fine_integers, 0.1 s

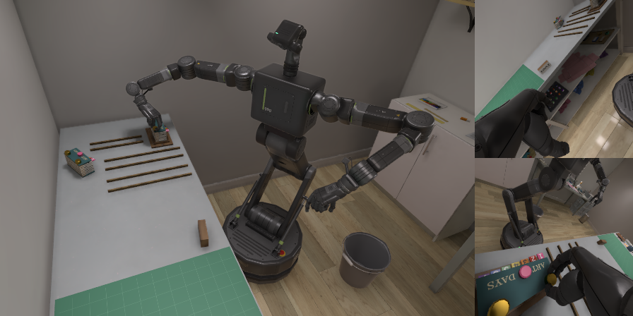R 304 -582 919, 0 0 -100, -15 99 0, 18, tips 15 29 124, 24 62 125, 6 63 125, -10 41 58, -21 40 52. L 328 377 967, 0 0 -100, -64 77 0, 52, tips 15 -1 124, 15 -93 125, 6 -44 74, -9 -40 66, -21 -39 60. Base. Camera 1196 577 1811, -66 -45 -61, -60 80 6
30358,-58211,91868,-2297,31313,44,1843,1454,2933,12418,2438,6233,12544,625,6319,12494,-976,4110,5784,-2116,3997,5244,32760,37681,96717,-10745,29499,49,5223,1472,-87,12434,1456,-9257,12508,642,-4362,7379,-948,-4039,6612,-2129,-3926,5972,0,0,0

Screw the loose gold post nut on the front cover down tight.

30307,-58214,91857,4688,31033,47,356,1593,4085,12117,2316,5609,12362,609,5877,12344,-980,4157,5690,-2097,4043,5204,32730,37679,96734,-10745,29497,42,5246,1496,-45,12438,1460,-9262,12506,643,-4363,7389,-948,-4039,6623,-2108,-3928,5977,17,2,0
